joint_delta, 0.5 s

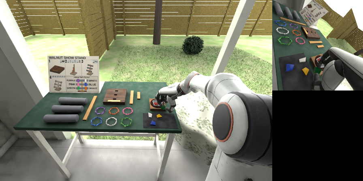R joints 11 10 106 26 53 -86, 627 7 57, -1 1 -100, 80 60 0, 14, tips 24 41 155, 25 89 157, 9 64 89, -14 60 80, -31 59 72. Torso joints 394. Base. Camera 29 160 618, 81 4 -58, 5 -100 0

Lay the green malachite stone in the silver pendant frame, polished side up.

R435509491394333885486t501509496i502490496m500500500r500500500l501500500 B500500500
